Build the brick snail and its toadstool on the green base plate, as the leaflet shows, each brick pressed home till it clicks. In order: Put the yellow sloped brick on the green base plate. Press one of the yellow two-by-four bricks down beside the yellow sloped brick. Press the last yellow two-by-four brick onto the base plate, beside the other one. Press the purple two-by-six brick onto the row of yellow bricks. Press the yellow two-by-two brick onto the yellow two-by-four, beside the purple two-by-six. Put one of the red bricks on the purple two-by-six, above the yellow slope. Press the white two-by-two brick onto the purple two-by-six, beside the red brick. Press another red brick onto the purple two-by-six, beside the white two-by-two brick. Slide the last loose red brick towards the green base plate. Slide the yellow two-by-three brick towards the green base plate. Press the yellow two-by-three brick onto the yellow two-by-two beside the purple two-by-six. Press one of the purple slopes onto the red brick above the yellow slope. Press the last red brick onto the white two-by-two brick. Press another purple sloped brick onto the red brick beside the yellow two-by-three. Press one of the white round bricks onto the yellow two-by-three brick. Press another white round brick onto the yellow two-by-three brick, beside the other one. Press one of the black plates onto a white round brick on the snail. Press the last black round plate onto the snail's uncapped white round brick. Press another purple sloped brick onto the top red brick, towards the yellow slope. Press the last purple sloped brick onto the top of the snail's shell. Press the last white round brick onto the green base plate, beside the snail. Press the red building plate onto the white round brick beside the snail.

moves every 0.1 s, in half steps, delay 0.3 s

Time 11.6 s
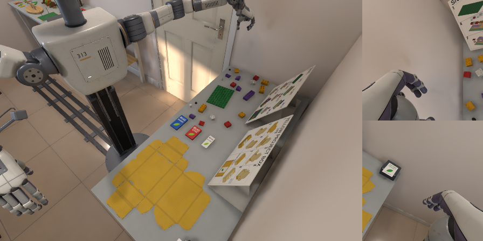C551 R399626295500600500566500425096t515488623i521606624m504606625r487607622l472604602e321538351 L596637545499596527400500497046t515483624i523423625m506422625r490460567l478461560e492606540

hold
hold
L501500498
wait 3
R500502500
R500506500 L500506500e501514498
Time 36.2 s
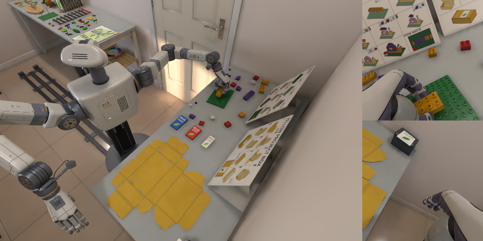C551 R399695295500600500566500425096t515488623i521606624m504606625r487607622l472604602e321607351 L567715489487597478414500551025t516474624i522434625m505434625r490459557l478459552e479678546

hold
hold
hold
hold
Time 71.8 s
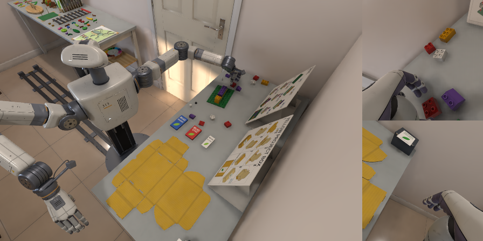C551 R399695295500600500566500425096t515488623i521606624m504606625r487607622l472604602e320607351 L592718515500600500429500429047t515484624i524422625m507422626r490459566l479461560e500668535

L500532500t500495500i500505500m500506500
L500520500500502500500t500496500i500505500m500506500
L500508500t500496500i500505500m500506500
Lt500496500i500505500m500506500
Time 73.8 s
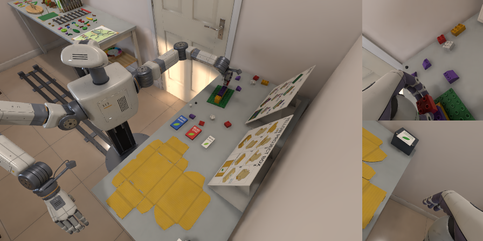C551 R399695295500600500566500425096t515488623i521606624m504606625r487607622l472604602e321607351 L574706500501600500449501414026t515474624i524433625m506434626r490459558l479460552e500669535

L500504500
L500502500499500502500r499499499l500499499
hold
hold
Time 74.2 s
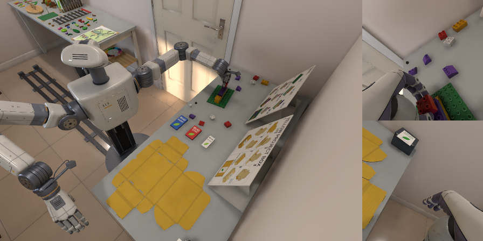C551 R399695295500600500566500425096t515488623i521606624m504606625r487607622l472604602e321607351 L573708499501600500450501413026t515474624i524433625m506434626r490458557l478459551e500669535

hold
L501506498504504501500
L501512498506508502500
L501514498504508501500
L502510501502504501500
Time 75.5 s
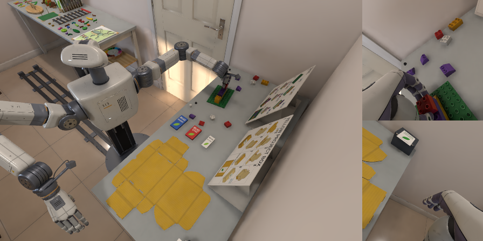C551 R399695295500600500566500425096t515488623i521606624m504606625r487607622l472604602e321607351 L573711498500600503447502416025t515474624i523434625m506434626r489457556l478458551e500668534

L498518499
L496528499501500502500
L498528499t502468488
Lt503468488
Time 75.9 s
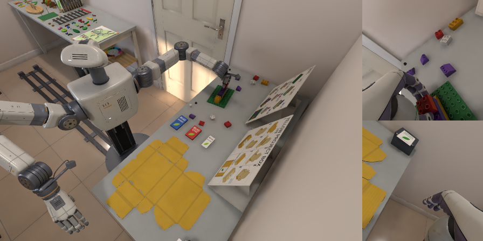C551 R399695295500600500566500425096t515488623i521606624m504606625r487607622l472604602e321607351 L573712499500600503447502415025t515474624i524433625m506434626r489457556l478458551e500668534

hold
hold
L500512500t501483496i499508498m500509497
L500502500500500500500t499500500i500501500m500501500
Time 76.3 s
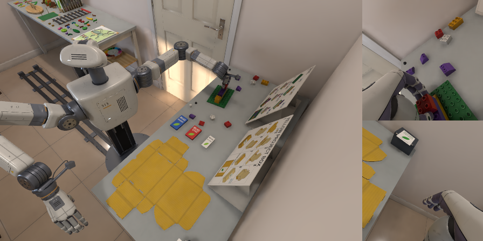C551 R398695295500600500566500425096t515488623i521606624m504606625r487607622l472604602e321607351 L573712498500600503447502415025t515474624i524433625m506434626r489457556l478458551e500668534

L500498500t500502500i500498500m500498500
L502494501t500503500i500496500m500496500
L508476502t500509500i500489500m500489500r500501502l500501501
L519456507499496498500t500510500m500490499r501503503l501503503
L547450517494490492500t500506500i500495500m500494499r500502506l500501504
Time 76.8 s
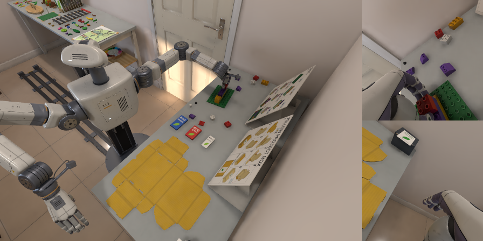C551 R399695295500600500566500425096t515488623i521606624m504606625r487607622l472604602e321607351 L573712499500600502447502415030t515476624i524431625m506432626r489457556l478458551e500668534

L572458531491484487500t500501500l501501503
L589472537490480483500r500500503l500499504
L597484539491478481500r500500502l501501504
L601496541493478481500r500500502l501501504
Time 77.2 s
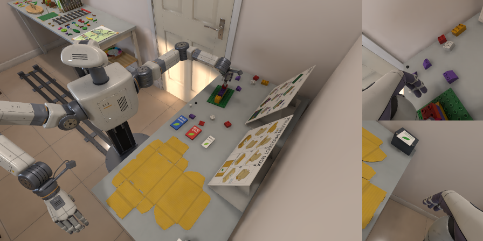C551 R399695295500600500566500425096t515488623i521606624m504606625r487607622l472604602e321607351 L580704501503600500451501413048t515485624i524422625m506422625r490460561l478460554e503668532

L601506541493478481500r500500502
L601516541493478479500r500500502
L599522540494478478500r500500502
L592532536495478480500
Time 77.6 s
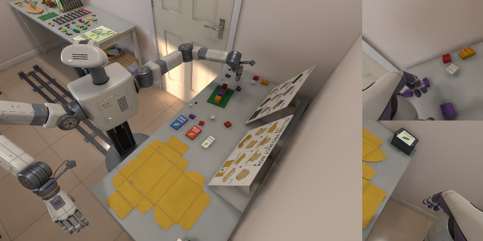C551 R399695295500600500566500425096t515488623i521606624m504606625r487607622l472604602e321607351 L599701509515599495464501407047t515484624i524422625m506422625r490460564l479461559e511667524

L583538531497480482500
L566546525498484485500
Re500500500 L547548519499490487500e526504451
L528546512500494492500
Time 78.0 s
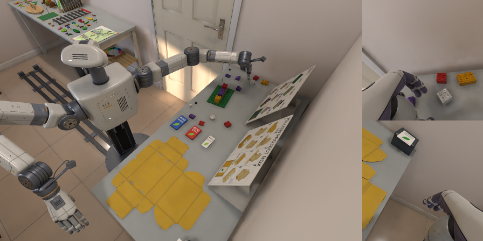C551 R399695295500600500566500425096t515488623i521606624m504606625r487607622l472604602e321607351 L621707517529595494481500402047t515484624i524422625m506422625r490460566l479461560e520668512

L513536506
L504524501
L500510500
hold
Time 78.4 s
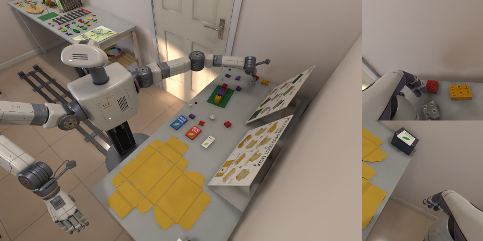C551 R399695295500600500566500425096t515488623i521606624m504606625r487607622l472604602e321607351 L628715520535594495486500401047t515484624i524422625m506422625r490460566l479461560e524669504

hold
hold
L500520500t500495500i500505500m500505500
L499536502
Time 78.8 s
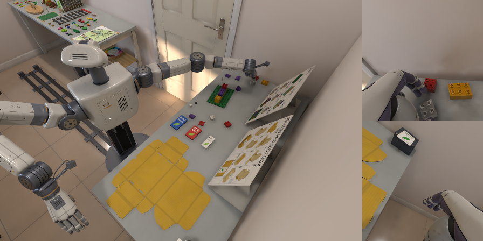C551 R399695295500600500566500425096t515488623i521606624m504606625r487607622l472604602e321607351 L628717520535593495486500401047t515484624i524422625m506422625r490460566l479461560e524670504

L499536502i500505500m500505500
L502522501t500496500i500505500m500505500
Li500505500m500505500
Lt500497500i500505500m500505500
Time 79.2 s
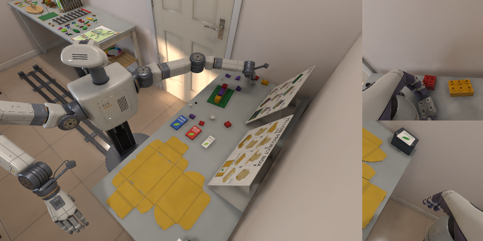C551 R399695295500600500566500425096t515488623i521606624m504606625r487607622l472604602e321607351 L628722520535593495486500401038t515480624i524427625m506427625r490460566l479461560e524671504

Lt500496500i500505500m500505500
Lt500499500i500505500m500505500
Lt500495499i500503499m500502499
L498498499500502500500t501482495i499508497m499507497r500499498l500500498
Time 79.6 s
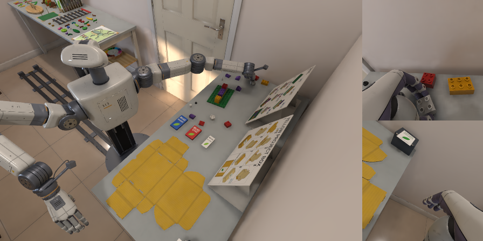C551 R399695295500600500566500425096t515488623i521606624m504606625r487607622l472604602e321607351 L628723520535593495486500401029t515477625i524434626m506433626r490460566l479461560e524671503

L489486495500510500500t503469490i498513496m499512495r500500497
L475470491500522500500t504466488i498516495m499514494r500500497l501500497
L459462484498538499500i498517495m500516494r500500497
L446462479498550499500i498518494m500516493r500500497l501499497
L437464472500558500500r500500497
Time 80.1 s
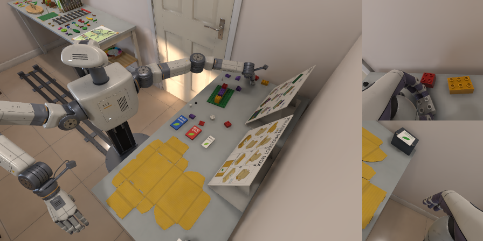C551 R399695295500600500566500425096t515488623i521606624m504606625r487607622l472604602e321607351 L627722519535593494481500402026t515475624i524434625m506434625r490460564l479461558e521670510

L436466470500562500500i497517494r500500497l500500498
L436470470498564499500r500499497l500500498
L436472470498564499500e431498562
L438472470498562499500e436506551
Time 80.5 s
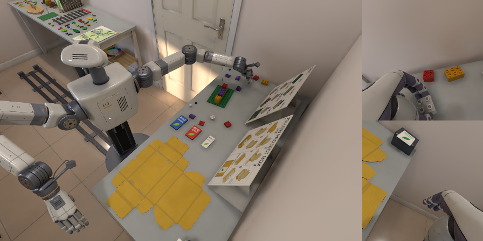C551 R399695295500600500566500425096t515488623i521606624m504606625r487607622l472604602e321607351 L614713513530593481444501417026t515475624i525435625m507434625r490460560l479460554e506667529

L438474470499562502500r500499498l500499498
L438478470499562502500
L438478468500564500500
L438478468498564499500r499499499l500499499
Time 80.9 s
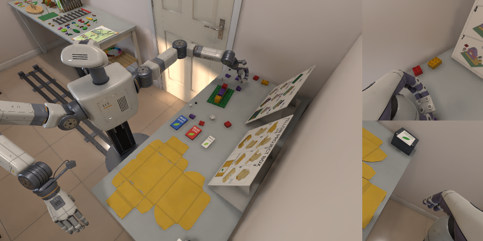C551 R399695295500600500566500425096t515488623i521606624m504606625r487607622l472604602e321607351 L602708508521593471418501443026t515475624i524435625m507434625r490459558l479460553e493667540

L438482470498562501500
L438486468498562501500e478522511
L438488468498564501500
L442494469498560499500
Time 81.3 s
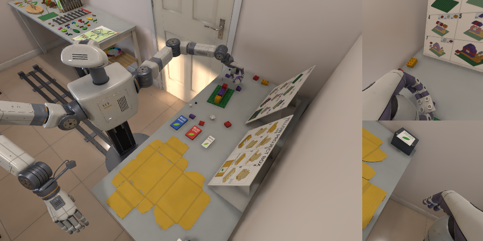C551 R399695295500600500566500425096t515488623i521606624m504606625r487607622l472604602e321607351 L589704501506593465401501483026t515475624i524435625m507434625r490458556l478459551e484668545

L446498470500556500500
L453508474499548502500
L462516479499540502500
L475528487499528502500
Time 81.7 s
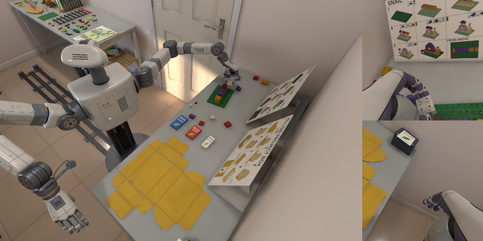C551 R399695295500600500566500425096t515488623i521606624m504606625r487607622l472604602e321607351 L576702495491593465403501525026t515475624i524435625m507434625r490458556l478458551e481672546

L486532492500516500500
L494528498
L498514499
L500506500
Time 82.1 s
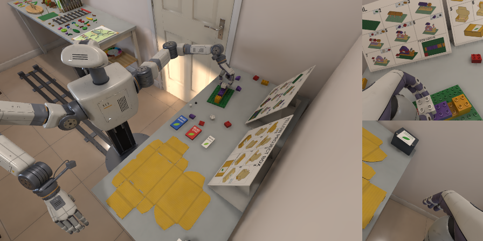C551 R399695295500600500566500425096t515488623i521606624m504606625r487607622l472604602e321607351 L569707491482593468413500549026t515475624i524435625m507434625r490458556l478458551e481674546

hold
L500500500t505467487r500499500
hold
hold
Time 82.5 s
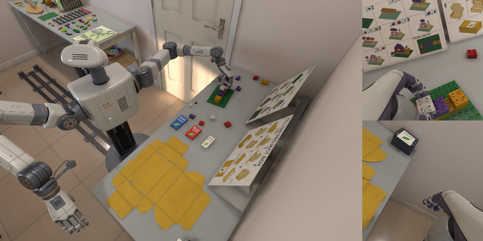C551 R399695295500600500566500425096t515488623i521606624m504606625r487607622l472604602e321607351 L569709491482593468413500550026t515475624i524435625m507434625r490458556l478458551e481674546

L503506503500498500500
L507514504502496501500
L507516504
L504510501
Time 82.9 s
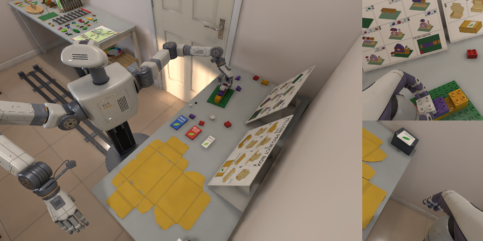C551 R399695295500600500566500425096t515488623i521606624m504606625r487607622l472604602e321607351 L569709491482593468413500550025t516475624i524434625m507434625r490457556l478458551e481674546

L499504502
L499502502
L498502501
hold
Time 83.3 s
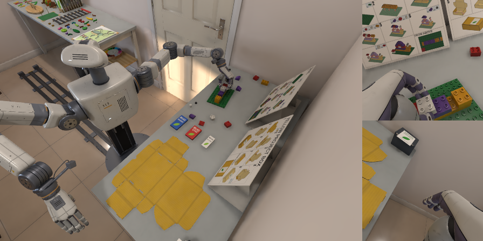C551 R399695295500600500566500425096t515488623i521606624m504606625r487607622l472604602e321607351 L570711492482593469412499548025t516475624i524434625m507434625r490457556l478458551e481674546

hold
L499502502
L499504502
L500508500
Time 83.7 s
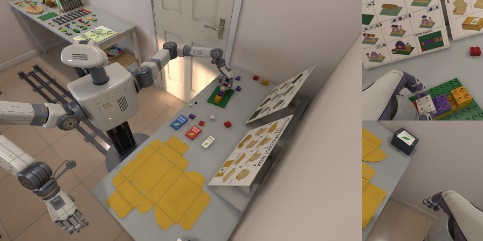C551 R399695295500600500566500425096t515488623i521606624m504606625r487607622l472604602e321607351 L569711492482593469412500548025t516475624i524434625m507434625r490457556l478458551e481674546

L498520499502500501500
L496530501503500503500
L496530501
Lt502468488
hold
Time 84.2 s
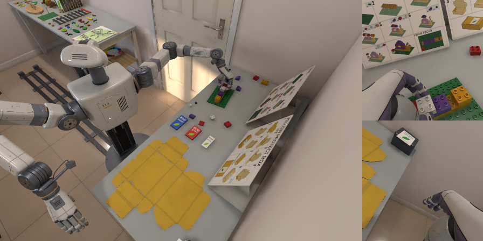C551 R399695295500600500566500425096t515488623i521606624m504606625r487607622l472604602e321607351 L569712492483594469412500548025t516474624i524434625m507434625r490457556l478458551e480674546

hold
L498512499501500502500t501483496i499509498m499508498e496508501
L500502500500500500500t501500500i500500501m500501500
L502500499t500502500i500498500m500498500
L501496498t500503500i500496500m500496500
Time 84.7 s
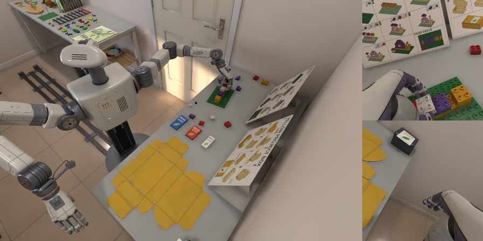C551 R398695295500600500566500425096t515488623i521606624m504606625r487607622l472604602e321607351 L569712492483594469412500548026t516474624i524434625m507433625r490457556l478458551e480675546

L500474494500498500500t500509500i500490499m500489500r500501502l500501501
L500452484502492499500t499509500i499490500r500500504l501502505
L499442452507480496500t499506500i499494500m499494500r500501504l500501504
L496448416512466495500t499501500r500503504l501502504
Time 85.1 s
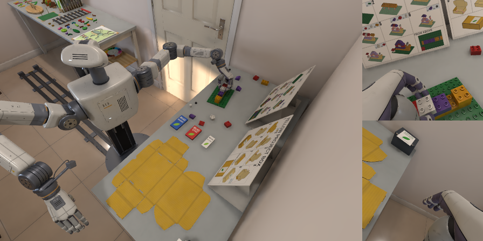C551 R399695295500600500566500425096t515488623i521606624m504606625r487607622l472604602e321607351 L569711492483593469412500548036t516479624i524429626m507428625r490457556l478459551e480675546

L496468389516454496500r500502504l501501504e536468483
L495490376518448497500t500499500r500501505l501500504e561474469
L496508374518446497500e587482449
L498518375519444497500l500500502e610492425
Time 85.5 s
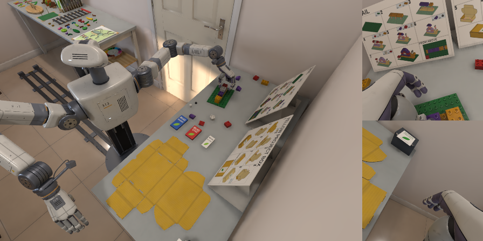C551 R399695295500600500566500425096t515488623i521606624m504606625r487607622l472604602e321607351 L569701477491596474404499528047t515485624i524423626m506422625r490460562l479461556e484669545

L501526376519446499500r500500501
L499532375518446501500
L499538384516450502500
L500540396516454502500
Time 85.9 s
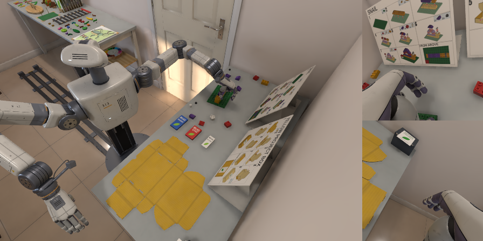C551 R399695295500600500566500425096t515488623i521606624m504606625r487607622l472604602e321607351 L569704453501599485400499491047t515484624i524423626m506422625r490460566l479461560e504667531

L499538413513462504500
L499536429511468505500
L500534454507480504500
L499530475504490501500
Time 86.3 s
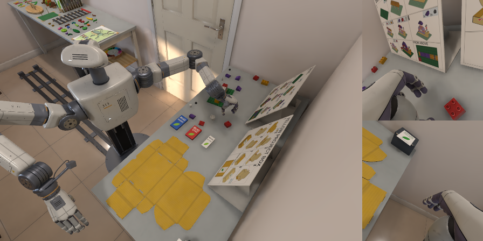C551 R399695295500600500566500425096t515488623i521606624m504606625r487607622l472604602e321607351 L569712431502600497408500460047t515484624i524423626m506422625r490460566l479461560e524670504

L500520492500496500500
hold
L500500500
hold
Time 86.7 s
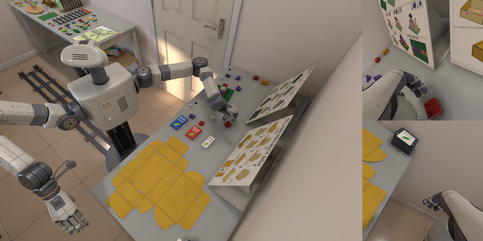C551 R399695295500600500566500425096t515488623i521606624m504606625r487607622l472604602e321607351 L569717425500600500413500451047t515484624i524423626m506422625r490460566l479461560e528672494

hold
L500516500t500495500i500505500m500504500
L502532501
L502532501i500505500m500504500
L500520500t500496500i500505500m500504500
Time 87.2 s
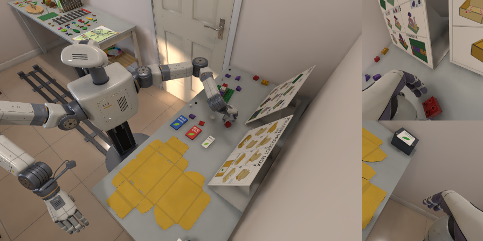C551 R399695295500600500566500425096t515488623i521606624m504606625r487607622l472604602e321607351 L569718425500600500413500451045t515483624i524424626m506423625r490460566l479461560e528672494

L500508500t500496500i500505500m500504500
Li500506500m500504500
L500500500t500496500i500506500m500504500
Lt500501500i500501500m500504500
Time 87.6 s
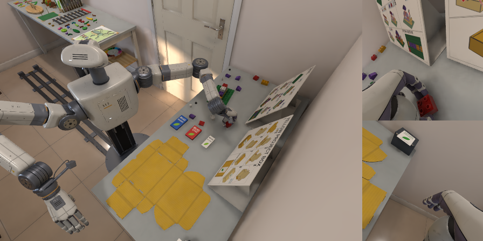C551 R399695295500600500566500425096t515488623i521606624m504606625r487607622l472604602e321607351 L569723425500600500413500451033t515478624i524431626m506429625r490460566l479461560e528673494

Lm500504500
L499498502m500505500
L500484516500508500500t501486497i499508498m500504498r500500499l500500499
L498468537500518500500t502473492i498514496m500508496r500500497l501500497
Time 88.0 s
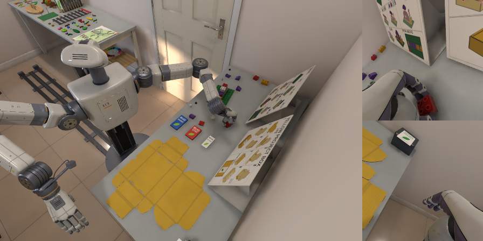C551 R399695295500600500566500425096t515488623i521606624m504606625r487607622l472604602e321607351 L569723425500600500413500451030t515478624i524433626m506433625r490460566l479461560e528673494

L495458569500534500500t503464487i498518494m499513494
L492458595500546500500r500500497l501499497
L492460612500556500500t504467488i498518494m499514494r500500497l501499497
L491464616500560500500
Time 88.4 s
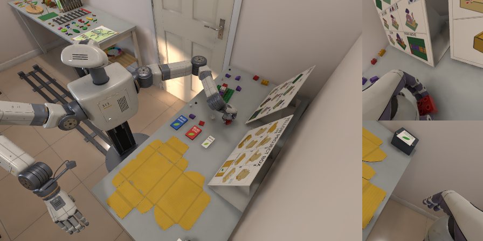C551 R399695295500600500566500425096t515488623i521606624m504606625r487607622l472604602e321607351 L569718432500600500407500462026t515475624i523435625m506434625r490460563l479461557e524671503

L490468618498560499500r500500497l500500498e386480626
L491470616498558499500e384490605
L492474612498556499500r500499497l500500498
L492480604500552500500
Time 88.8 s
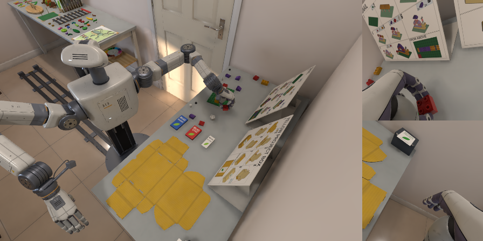C551 R399695295500600500566500425096t515488623i521606624m504606625r487607622l472604602e320607351 L567711455500600500400500501026t514475624i524435625m506434625r490460560l479460554e505666530

L494486588500544500500
L496492574500538500500r500499498l500499499
L498504553500528500500
L499514535500518500500
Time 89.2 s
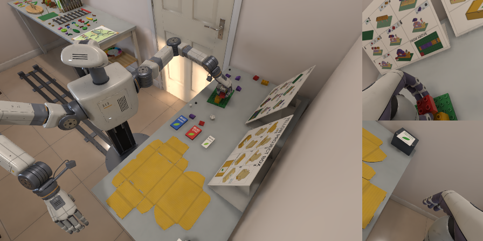C551 R399695295500600500566500425096t515488623i521606624m504606625r487607622l472604602e321607351 L565706476500600499407500536026t514475624i524435625m506434625r490459558l479460552e485665544

L500514516r499498499l500499499
L501510504
hold
hold
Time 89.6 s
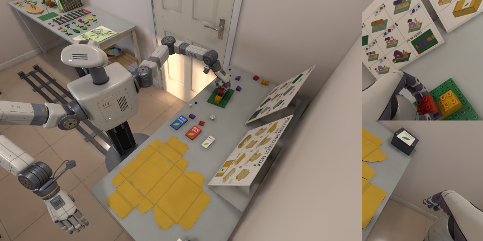C551 R399695295500600500566500425096t515488623i521606624m504606625r487607622l472604602e321607351 L564708484500600499413501549026t514475624i524435625m506434625r490458556l478459551e479666547

hold
L503508503498496501500
L507514506495492503500
L505516505
L503510503
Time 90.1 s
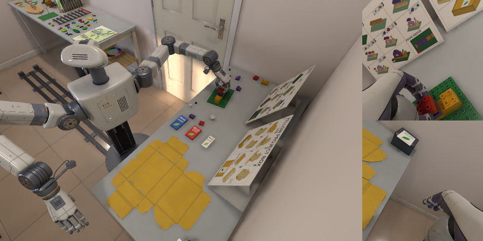C551 R399695295500600500566500425096t515488623i521606624m504606625r487607622l472604602e321607351 L565708483500600499413501549026t514475624i524435625m506434625r490457556l478458551e479666547

hold
L499502502
hold
L498502501
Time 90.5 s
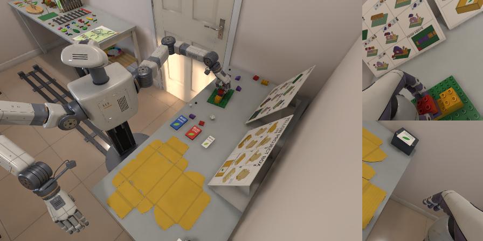C551 R399695295500600500566500425096t515488623i521606624m504606625r487607622l472604602e321607351 L565711484499600496411501546026t514475624i524435625m506434625r490457556l478458551e479666547

hold
L498502501
L500504500
L500508500
L498520499501500502500t505468488i497519493e502508501
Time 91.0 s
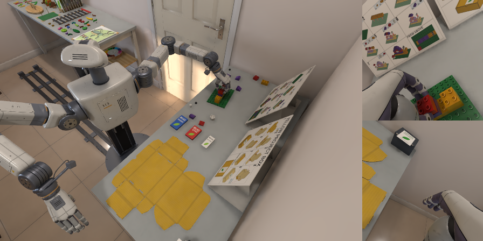C551 R399695295500600500566500425096t515488623i521606624m504606625r487607622l472604602e321607351 L565711484499600496411501546026t514475624i524435625m506434625r490457556l478458551e478666547

L496532501503500505500
L498530501
L498526501t504467488i498517494
hold
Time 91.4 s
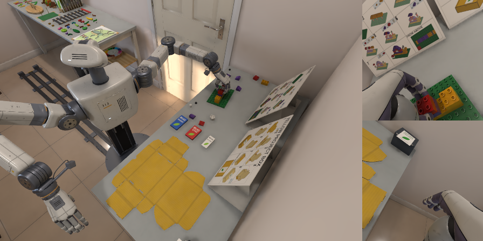C551 R399695295500600500566500425096t515488623i521606624m504606625r487607622l472604602e321607351 L565712484499600497411500546025t514475624i524435625m506434624r490457556l478458551e479666547

hold
L499512502499500502500t503475492i498513496m500511496
L502502501500500500500t501491498i499505499m500504499
L502500499t500501500i500499500m500499500
L502498501t500503500i500497500m500497500
L500490500t500504500i500495500m500495500
